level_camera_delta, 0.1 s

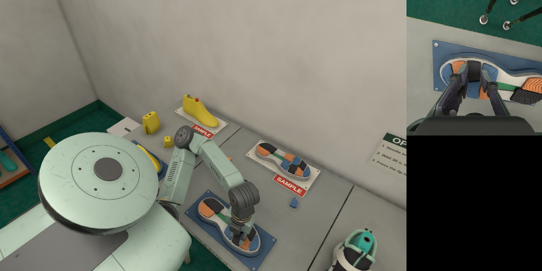R 96 852 385, 0 100 0, -86 0 51, 25. Base. Camera 916, -2 69 73, 100 3 0

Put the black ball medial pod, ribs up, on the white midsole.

R500499500500500500485 B500500500
